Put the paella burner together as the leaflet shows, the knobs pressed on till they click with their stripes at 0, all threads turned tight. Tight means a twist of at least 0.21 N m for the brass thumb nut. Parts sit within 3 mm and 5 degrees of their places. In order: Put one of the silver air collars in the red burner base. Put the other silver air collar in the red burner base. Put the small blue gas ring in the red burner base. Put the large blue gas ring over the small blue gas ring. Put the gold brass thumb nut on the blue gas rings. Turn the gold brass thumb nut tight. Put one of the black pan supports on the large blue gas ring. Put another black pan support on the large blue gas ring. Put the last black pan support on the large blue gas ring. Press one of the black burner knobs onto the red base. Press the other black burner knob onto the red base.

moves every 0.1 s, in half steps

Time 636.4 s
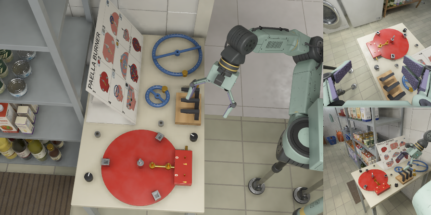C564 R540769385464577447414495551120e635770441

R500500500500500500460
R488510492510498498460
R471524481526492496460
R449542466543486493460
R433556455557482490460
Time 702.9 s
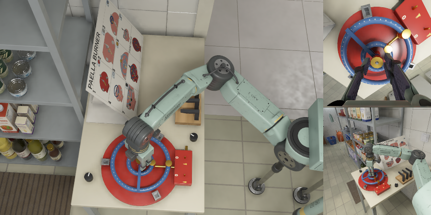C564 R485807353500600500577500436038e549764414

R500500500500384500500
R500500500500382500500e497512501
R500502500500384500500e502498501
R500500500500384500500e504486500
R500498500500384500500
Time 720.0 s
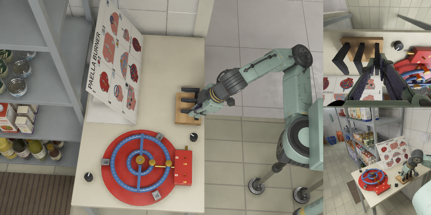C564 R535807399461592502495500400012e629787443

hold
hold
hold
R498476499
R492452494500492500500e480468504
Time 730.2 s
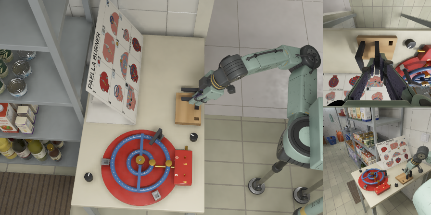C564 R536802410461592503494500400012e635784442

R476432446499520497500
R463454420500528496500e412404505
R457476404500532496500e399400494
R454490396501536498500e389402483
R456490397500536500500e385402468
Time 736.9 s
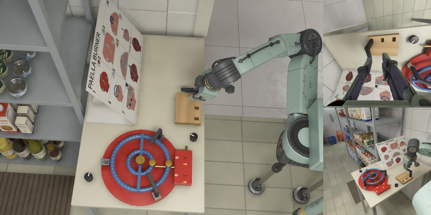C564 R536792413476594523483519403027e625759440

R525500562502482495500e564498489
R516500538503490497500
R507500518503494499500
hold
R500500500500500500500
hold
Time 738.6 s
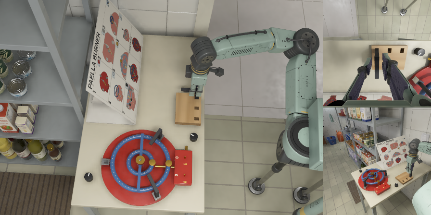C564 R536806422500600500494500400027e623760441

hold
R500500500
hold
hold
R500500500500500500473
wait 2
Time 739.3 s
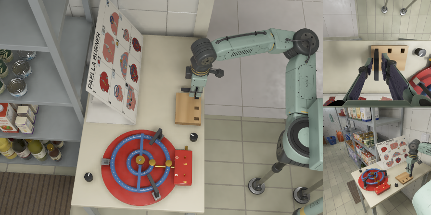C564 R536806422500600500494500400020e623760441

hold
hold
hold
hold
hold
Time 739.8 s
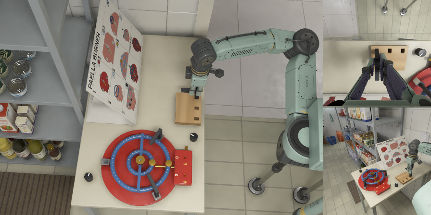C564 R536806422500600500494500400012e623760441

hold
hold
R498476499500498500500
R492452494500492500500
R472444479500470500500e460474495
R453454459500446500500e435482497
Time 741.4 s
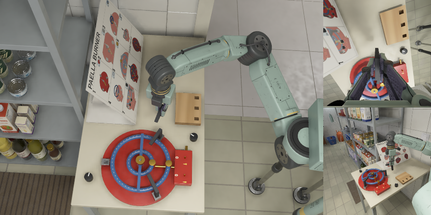C564 R502790393503600499596497471012e578754431

R436486447498428499500e429490457
R439488446498428499500e436480452
R437486445497428501500e438484448
R437486445497428501500e434496446
R436486447497430501500e433504444
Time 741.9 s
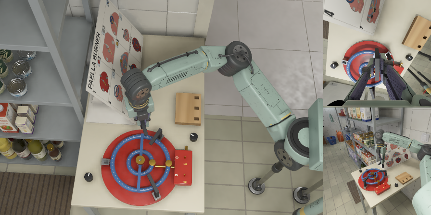C564 R485787379505600500594496534012e559752419

R436488447497428501500e434502437
R438488448496430500500e439504435
R439486446496428500500e439500427
R437486445496428500500e444498420
R436490447497428501500
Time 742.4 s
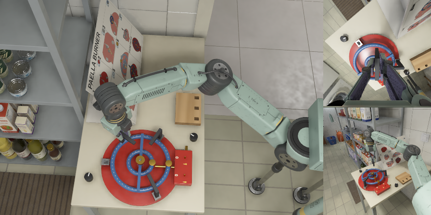C564 R469784366506600499555497583012e543753401

R436500447497428501500
R440518449497432501500
R454546462497450501500
R470566478497468501500
R487560494e495526511
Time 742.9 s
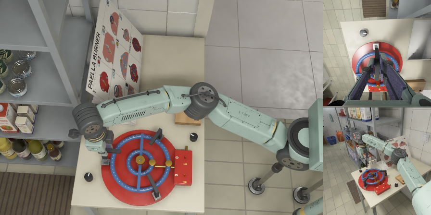C564 R456792355507600500508499600012e533758384

R496538498499496502500
R500516500
hold
hold
hold
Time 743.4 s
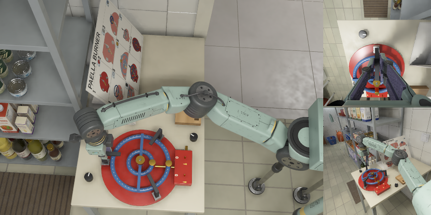C564 R455797355506600500506500600012e533760386

hold
R501504498
R503510497
R503514499
R500510500
R500506500
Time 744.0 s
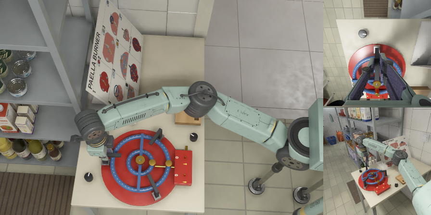C564 R456799355506600500506500600012e533761387

hold
hold
R498498499
R500486500
R500482500
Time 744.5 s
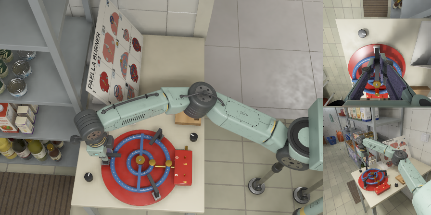C564 R456799354507600500506500600012e533761387

R500486500
hold
hold
hold
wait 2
R500504500
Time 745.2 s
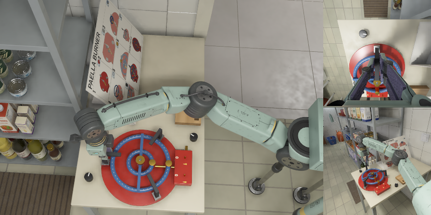C564 R456797354506600500506500600012e533760387

R500510500
R500514500
R500512500
hold
hold
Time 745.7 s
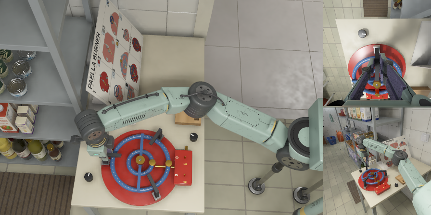C564 R456800355507600500506500600012e533762387

hold
hold
R500512500
R500522500
R500524500
R500514500
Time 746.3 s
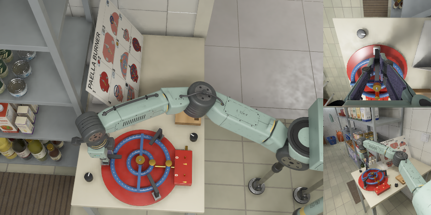C564 R456803355507600500507500600012e533764389

R500506500
hold
hold
R498502499500500500510
R498502499500500500509
hold
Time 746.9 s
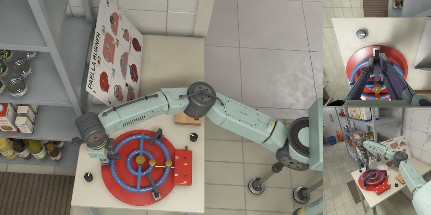C564 R455804354507600500507500600017e532765389

hold
hold
hold
R500476500500500500524e501480492
R499452497502504501500
R489442486510524507500
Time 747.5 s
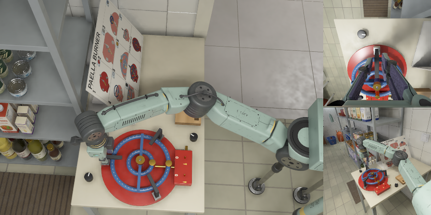C564 R455800354506600500507499600027e533761387

R478456475518546513500
R471482467523558517500
R469502466523562521500
R469514466522564523500e492494455
R469518466521562527500e490494454
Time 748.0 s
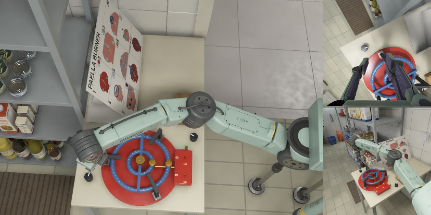C564 R448796347496598518554487583045e530757375

R469518466519562531500e492500455
R469522466517560532500e491508452
R472532470513554530500e491514457
R477544474510544526500
R485544485507528518500
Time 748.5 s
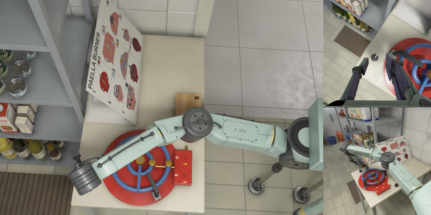C564 R441803339485592536589497545045e527759363

R494534493504514511500
R499516497
hold
hold
hold
hold
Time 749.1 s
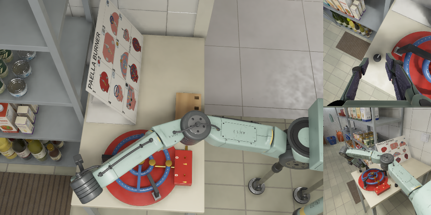C564 R440807338483591539592500540045e526762363

R499520506
R497540512498498499500
R495558515
R495560511
R498550505
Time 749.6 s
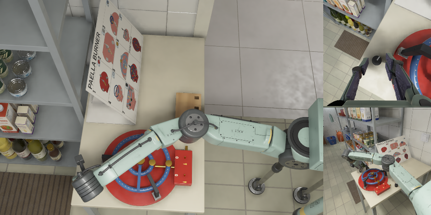C564 R440818340483591538591500541045e526767366

R499532502
R499514502
hold
hold
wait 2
R503500499500500500460
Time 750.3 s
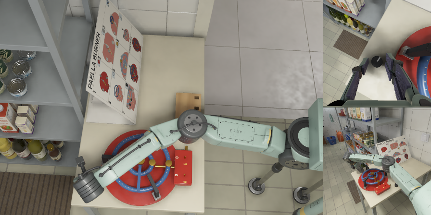C564 R439822341483591538591500541045e526769367

R503500499500500500460
R500500500500500500460
R498500499500500500460
R500500500500500500465
hold
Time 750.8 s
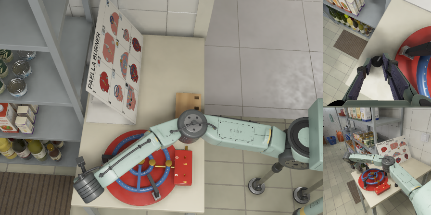C564 R440822341483591538591500541029e526769367

hold
hold
hold
hold
R500476500e501482494
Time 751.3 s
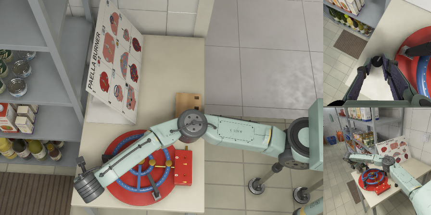C564 R440822341483591538591500541028e526769367

R500450500e504468491
R503418499500498500500
R509402500499494497500
R528396501498484495500
R549406502494474493500e525444553
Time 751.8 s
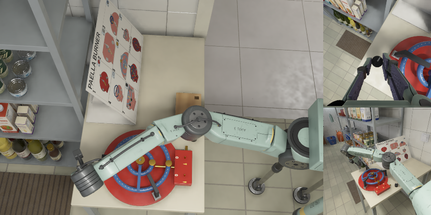C564 R442802341483592536589499545028e528759367

R573432504493460490500e535450588
R592454504492448488500e544462607
R606480504490440487500e550482619
R612496504490438489500e553498616
R612504504491436491500e556510610
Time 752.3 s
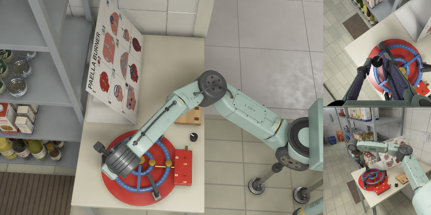C564 R465791341476595521560498580028e540751394

R612506504492436494500e556518600
R615506503493434497500e560524595
R612506504494436499500e560532586
R608506503495438502500e560536577
R610506503496436505500e561546573
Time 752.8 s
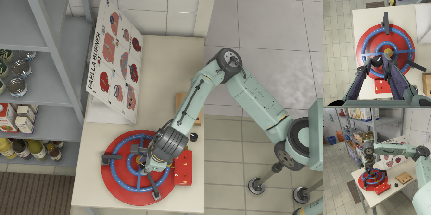C564 R493792342470595501509502600028e555757417

R615506503497434507500e564550568
R613508502498436510500e564560564
R607522502497440512500e562572556
R598540502499446513500e562580552
R567560502499462508500e546578534
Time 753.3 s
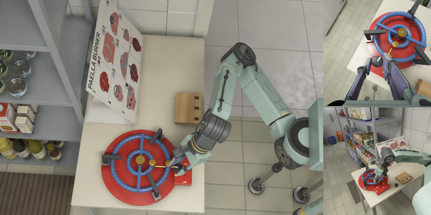C564 R520796343464592482457501590028e572772433

R538570499498478504500e531566518
R513560499e519544511
R504540500e509524504
R503518499
hold
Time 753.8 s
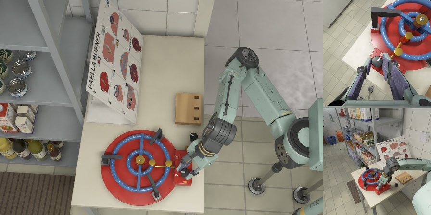C564 R525809343465591478448501585028e577783436

hold
R500500500
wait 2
R499506502500498500500
R501512503
R501516503500498500500
R502516501
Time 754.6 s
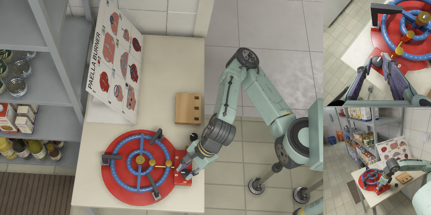C564 R525811343465591477447501585028e578785437

R500518500
R500522500
R500522500
R500520500
R500522500
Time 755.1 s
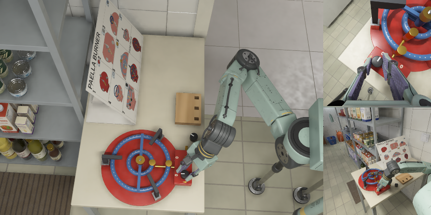C564 R526814343464590477447500585028e579788437

hold
hold
R499506502
R499494502
R499492502
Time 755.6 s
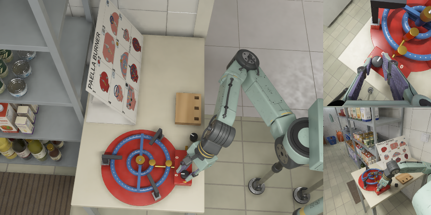C564 R526814343465591477447501585028e579788437

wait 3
R499494502
R499496502
hold
hold
R499496502502500501510
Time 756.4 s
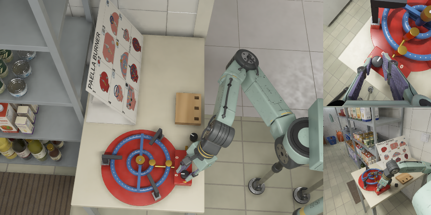C564 R526814343465591477447501585028e578787437

hold
hold
hold
hold
hold
R503476503498504499507
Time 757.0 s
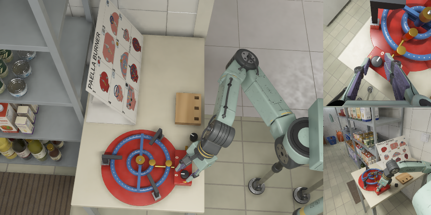C564 R525814343465591478447500585038e578787436

R504454511500514496500
R509456528500536489500e504446502
R513476543500556485500e517442506
R516492553501568483500e524444506
R518498554502572486500e524446504
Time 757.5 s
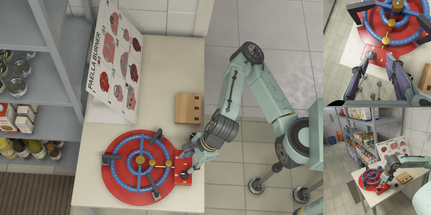C564 R528806351468594490480504598045e581775437

R518502552503572488500
R520504553504572491500
R518504554504574495500
R518502554507574499500e527448499
R518502554508572501500e528448497
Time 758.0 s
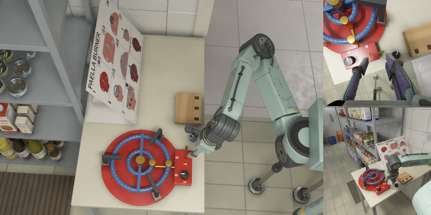C564 R533807365474596512543501590045e587764438

R519502555509572504500e527450494
R517502549507566508500e524460495
R513502543507558508500e520462494
R510502531506542507500e513474495
R506500520505526504500
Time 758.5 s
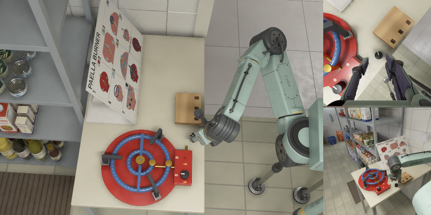C564 R537807376480593530583500556045e593754437

R502500510503512503500
R501500503502504501500
hold
hold
hold
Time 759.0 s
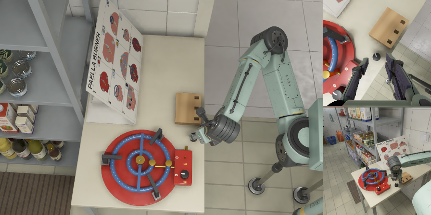C564 R537807377481593532586500551045e593753436

R496520505
R493542510
R492560512498498499500
R493562510
R497550507
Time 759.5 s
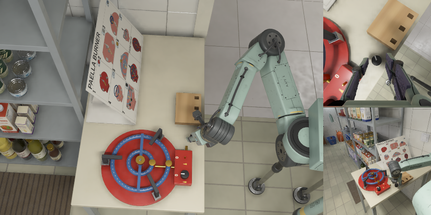C564 R536819380481593532586500551045e593759438

R499532502
R500514500
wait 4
R500500500500500500460
R500500500500500500460
R500500500500500500460
hold
hold
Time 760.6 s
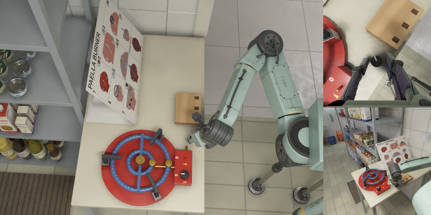C564 R536822380481593532586500552045e593761439

hold
hold
R500500500500500500461
hold
hold
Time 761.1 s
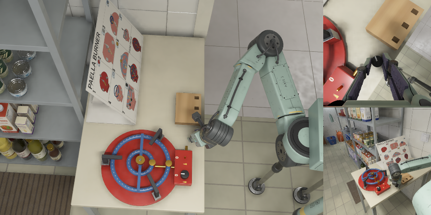C564 R536822380481593532586500552028e593761439

hold
hold
hold
hold
R498476495500496500500e503484497
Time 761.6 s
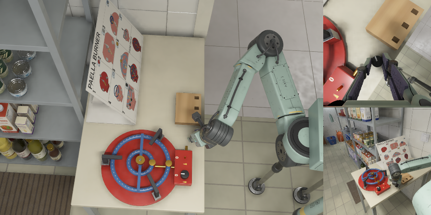C564 R536822380481593532586500552028e593761439

R494452489500492500500e500472491
R488444473498480499500
R484454458498468499500
R478468451499460497500
R478478451498460499500
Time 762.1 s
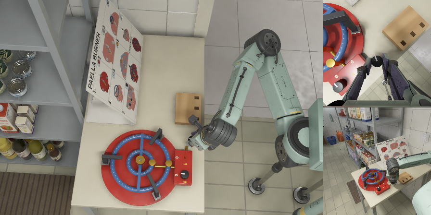C564 R532811371475593526571499571028e589757436

R479484449500460500500
R479484449499460502500
R480488452501462503500e469498486
R483494460501468503500
R488504473502478501500
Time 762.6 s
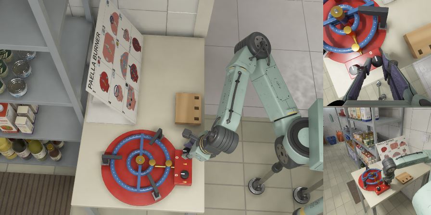C564 R527808359467593517545499589028e580757433

R492512483500488500500
R496512494
R499504497499498502500
hold
hold
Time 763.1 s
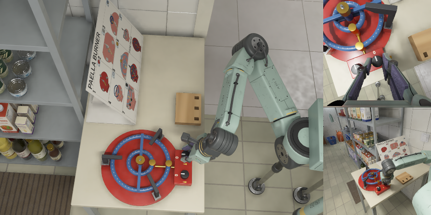C564 R526809358466593516542500591028e578758433

hold
R502508501
R502514501500502500500
R502516501
R500514500
R500518500
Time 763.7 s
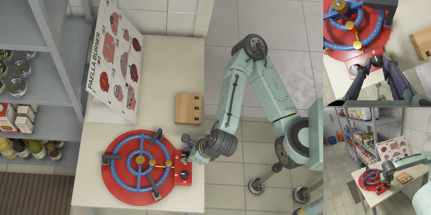C564 R527812358466593516543500590028e578759433

R501522498
R501522498
R501520498
R500522500499500497500
R500520500
